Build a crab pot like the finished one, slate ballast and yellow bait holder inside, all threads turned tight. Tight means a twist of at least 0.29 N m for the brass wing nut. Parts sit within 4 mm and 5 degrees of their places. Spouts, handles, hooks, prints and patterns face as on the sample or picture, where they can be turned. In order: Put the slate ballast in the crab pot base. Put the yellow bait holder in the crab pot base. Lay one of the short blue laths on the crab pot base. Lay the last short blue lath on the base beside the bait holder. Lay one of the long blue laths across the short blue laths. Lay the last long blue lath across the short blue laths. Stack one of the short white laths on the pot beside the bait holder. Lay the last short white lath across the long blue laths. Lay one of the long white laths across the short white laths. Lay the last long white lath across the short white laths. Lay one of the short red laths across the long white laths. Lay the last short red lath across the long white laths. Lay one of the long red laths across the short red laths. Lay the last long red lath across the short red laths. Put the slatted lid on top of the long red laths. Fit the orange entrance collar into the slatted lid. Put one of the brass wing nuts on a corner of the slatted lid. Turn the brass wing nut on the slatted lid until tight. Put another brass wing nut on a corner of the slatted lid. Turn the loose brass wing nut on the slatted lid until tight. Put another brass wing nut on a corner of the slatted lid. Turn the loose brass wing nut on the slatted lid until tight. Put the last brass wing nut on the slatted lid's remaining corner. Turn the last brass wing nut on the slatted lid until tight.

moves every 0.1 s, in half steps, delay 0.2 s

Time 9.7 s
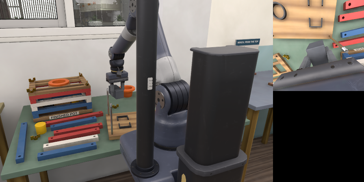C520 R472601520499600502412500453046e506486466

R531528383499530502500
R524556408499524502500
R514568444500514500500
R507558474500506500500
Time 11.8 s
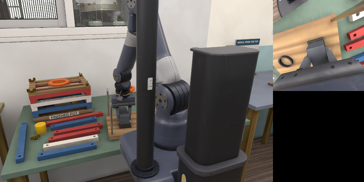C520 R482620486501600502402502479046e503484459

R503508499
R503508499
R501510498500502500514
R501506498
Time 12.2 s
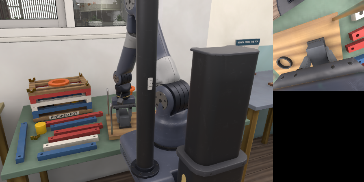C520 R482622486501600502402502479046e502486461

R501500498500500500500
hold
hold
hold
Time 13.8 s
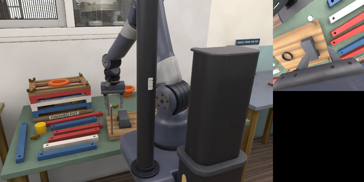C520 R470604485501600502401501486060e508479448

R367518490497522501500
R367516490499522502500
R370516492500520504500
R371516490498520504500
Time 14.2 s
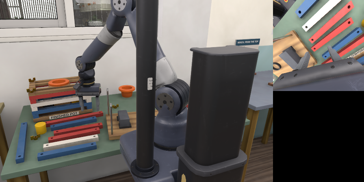C520 R438606482502600501400502504063e491487451

R371516490499522502500
R369516491499522502500
R373516491499520502503
R379516492501518503500
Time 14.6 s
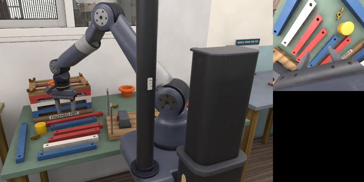C520 R410609480501600500402501520063e473499453

R393514493501518503500
R419510495499514502500
R450506496499508502500
R478502499
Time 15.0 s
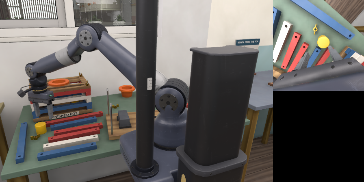C520 R385612477501600500406501533066e458516453

R494498499
hold
R503498499
R503502499
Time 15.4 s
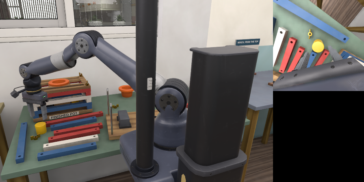C520 R380612477501600500406501535066e454522453

R503516499
R504536497
R504552497
R504558497
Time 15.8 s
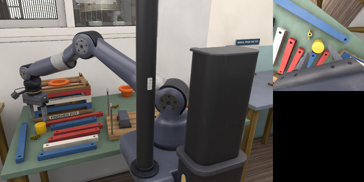C520 R380614477500600500406500535066e454523453

R503550499
R503538499
R503518499
R503504499
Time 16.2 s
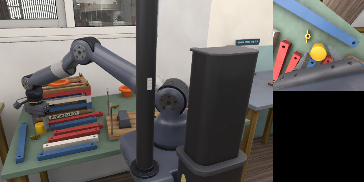C520 R380627477501600500406501535066e451528454

hold
R502498501499500502479
hold
hold
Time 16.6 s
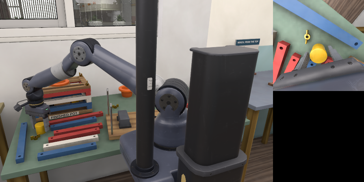C520 R380628477500600500406500535066e450530454

hold
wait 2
R501498498500500500496
hold
hold
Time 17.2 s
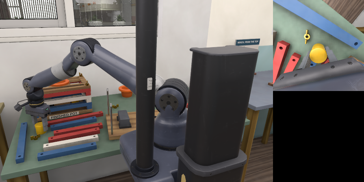C520 R380628477500600499406500535048e451530454

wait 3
R503480499
R504458500
R517428502
R538412505
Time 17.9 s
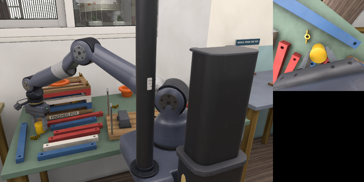C520 R380626477500600499406500535048e451529454

R574424510
R610448515
R628472518
R631486518
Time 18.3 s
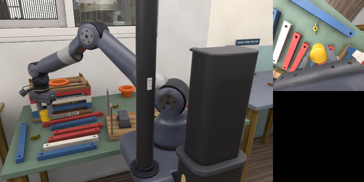C520 R392611479499600499406500535048e459514453

R633492519
R633492519
R633492519
R635492520
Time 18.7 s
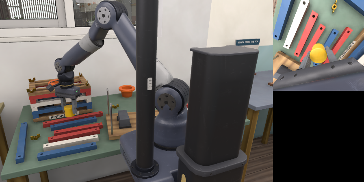C520 R420608483499600499406500535048e476497454

R635490520
R631490518
R633492519501500498500
R635492520
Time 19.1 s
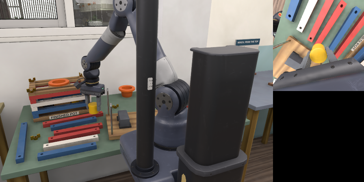C520 R448606488499600499406500535048e492487454

R633492519
R633492519
R632492520
R635492522
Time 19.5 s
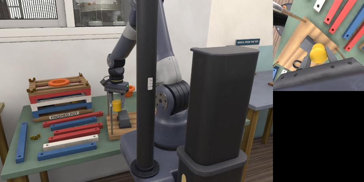C520 R473605492499600499406499535048e508481453

R634496521
R628506518
R606536518
R577562514
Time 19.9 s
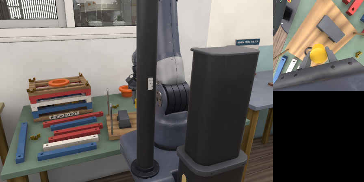C520 R505604497499600499406499535048e521478451

R541564508
R516550504
R503524504
hold
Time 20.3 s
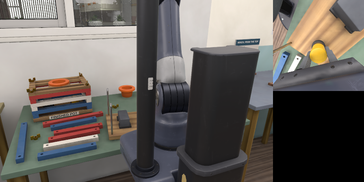C520 R518615499499600499406500535048e525481461

R500500500
hold
hold
R500504500
R500508500
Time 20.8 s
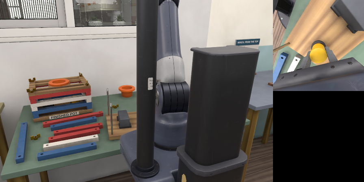C520 R518618499500600499406500535048e524483465

R502510501
R502510501
R500512500
R500512500
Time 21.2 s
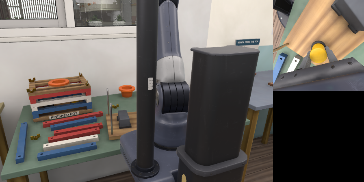C520 R518619500500600499406500535048e524483467

R500510500
R501510498500500500515
R501506498
hold
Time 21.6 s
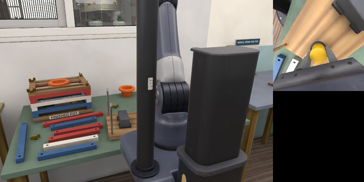C520 R518622500500600499406500535048e524485470

hold
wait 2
R500480500
R500458500
R495428497500502500500
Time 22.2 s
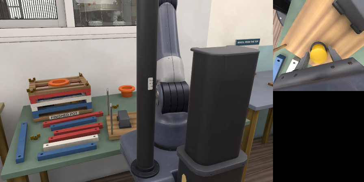C520 R518623500500600499406500535063e523485470

R482410500500506500496
R444414499500512500500
R406438498500520500493
R378470499500526500500
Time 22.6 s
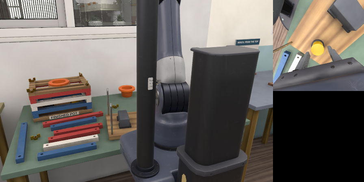C520 R517609500500600500407500537062e525479456

R369496498499528502496
R367508499499530502500
R368508498499530502497
R366508497499530502500
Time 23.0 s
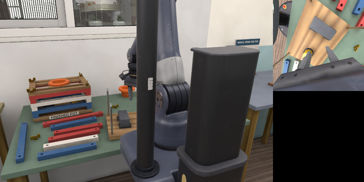C520 R493601499500600500415500552051e518478451

R366510497499530502496
R365510498499530502500
R365508498499530502496
R365508498499530502500
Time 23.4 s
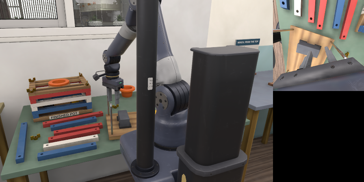C520 R468602498501600500427501568045e504483456

R368510498502528501497
R379518497502526501500
R397526497499524502500
R430532499499516502500
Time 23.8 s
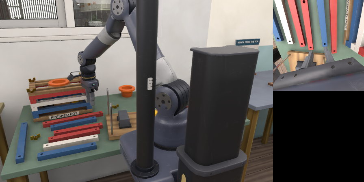C520 R436603497501600500445501584037e487491459

R468532501
R491522500501502503500
hold
hold
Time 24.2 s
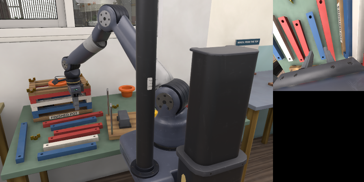C520 R420609497501600500456501590037e476500461

R503498499500500500500
hold
R501500498
R503512499
R503528499
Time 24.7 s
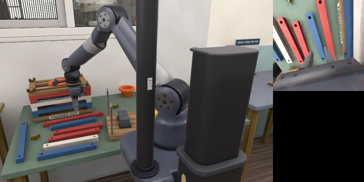C520 R419611497500600500456500590037e476501462

R503550499
R503566499
R503566499
R503556499
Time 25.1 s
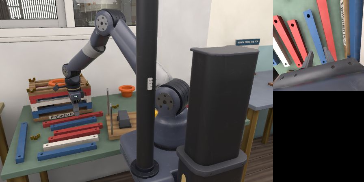C520 R419619497500600500456500590037e473504463

R503542499
R503530499
R500516500
hold
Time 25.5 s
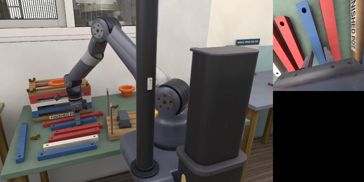C520 R419630497500600500456500590037e469510466

hold
R503496499500500500463
hold
hold
hold
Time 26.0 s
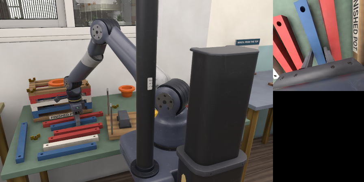C520 R419632497500600500456500590037e468512467

hold
hold
R503480499
R502458501
R502424501
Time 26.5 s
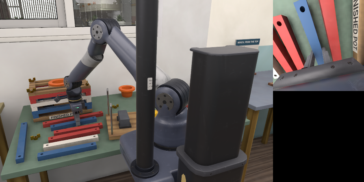C520 R419632497500600500456501590026e468512467

R501398498
R501376498
R505370498500496500500
R527372496500478500500
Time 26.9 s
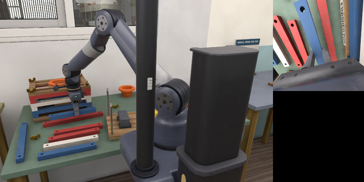C520 R419617497500600500456500590026e473504463

R551386493500460500500
R571414490500442500500
R584444488498430499500
R588464488498424499500
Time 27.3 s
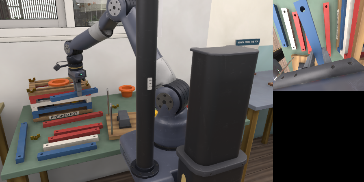C520 R427588496500600500438500578026e486491456

R588472488500424500500
R589474486501424498500
R588478488501424498500
R585490489500428500500
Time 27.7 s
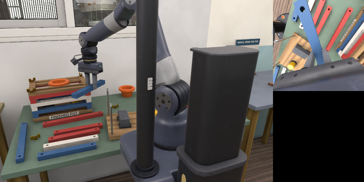C520 R445581494500600500406500533026e501482449

R575506490498436499500
R549522492498458499500
R524532497500480500500
R507524499
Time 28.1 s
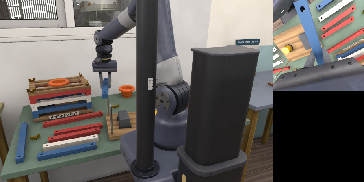C520 R460579492500600499401500488026e513477443

R503506499500498500500
hold
hold
R502500501
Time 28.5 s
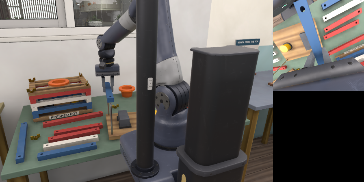C520 R463584491500600499402500479026e512477444

R502504501
R503508499501500498500
R501510498
R501510498
R503510499
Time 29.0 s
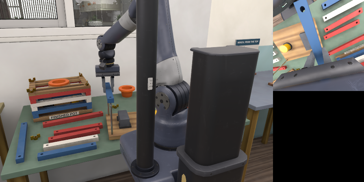C520 R463585491500600499402500479026e512477444

R502510501
R500510500
R501510498
R503510499
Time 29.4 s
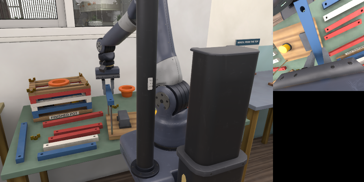C520 R463588491501600500402501479026e511478445

R503510499
R503508499
R503504499
hold
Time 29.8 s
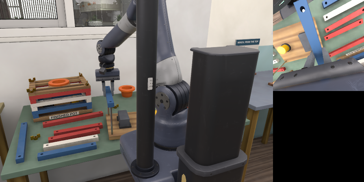C520 R463590491501600500402501479026e510478446

hold
R500516500
R500536500
R500558500
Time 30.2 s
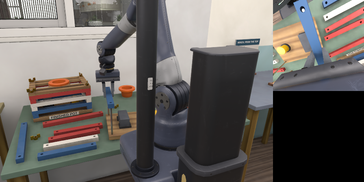C520 R464591491501600500402501479026e509479447

R502576501
R503588499
R501588498
R501582498501500503500
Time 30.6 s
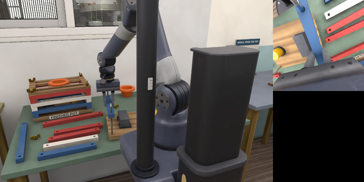C520 R463606491501600499402501479026e503482453

R502572501
R502552501
R503530499500500500511
R503514499
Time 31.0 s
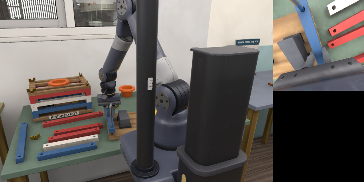C520 R463623492500600500402500479026e493490463

hold
hold
hold
hold
R501484498
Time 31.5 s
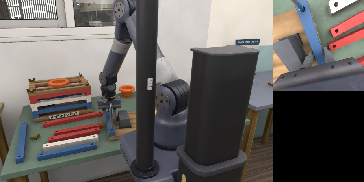C520 R463626492500600500402500479037e491492465

R499464497500502500500
R493438487500510500500
R485424474500520500503
R468436445500540500500
R454460421500560500500
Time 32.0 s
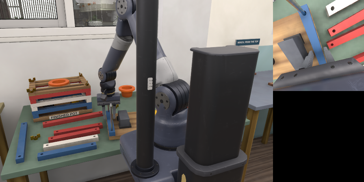C520 R463619491500600500402500482037e495488461

R446484410500568500500
R442498408499570502503
R442504408499570502500
R442504408497570501500
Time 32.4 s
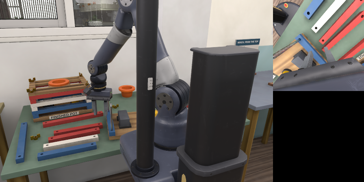C520 R455609478500600500401500515040e496483448

R443504406497572501500
R445506412499570502504
R448504418500564500500
R455504426500556500500
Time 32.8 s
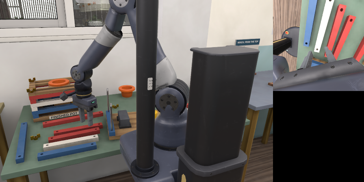C520 R441610455501600500426500568043e490484440

R467502446499542502500
R479500466499528502500
R492500485497514501500
hold
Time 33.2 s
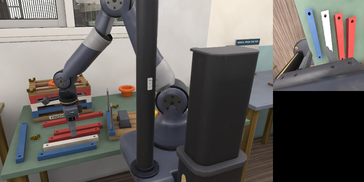C520 R432611440501600501459500591047e484487433

hold
hold
hold
R500512500
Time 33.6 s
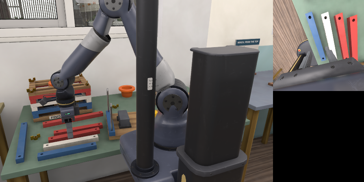C520 R431611438501600500465500594047e483487432

R500530500
R502552501
R503566499
R503568499
R502558501
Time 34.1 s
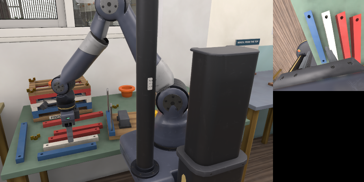C520 R431617438501600500465501594047e479490433

R502544501
R502530501
R503516499
hold
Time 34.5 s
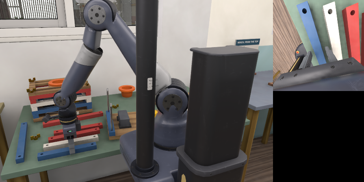C520 R431630438501600500465501594047e470497434

hold
R502498501502500501460
R502498501502500501460
R500498500500500500460
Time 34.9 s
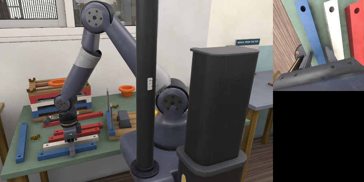C520 R431632438501600500465501594047e468498434

R500498500500500500465
hold
hold
hold
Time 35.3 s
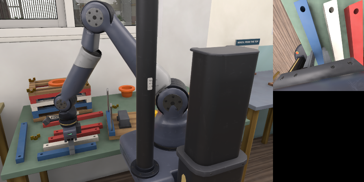C520 R430632438500600500465500594027e468498434

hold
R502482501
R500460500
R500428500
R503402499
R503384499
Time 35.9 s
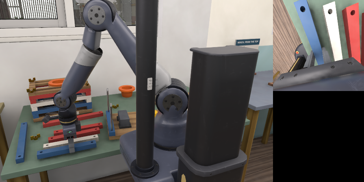C520 R430628438500600500465500594026e471496433

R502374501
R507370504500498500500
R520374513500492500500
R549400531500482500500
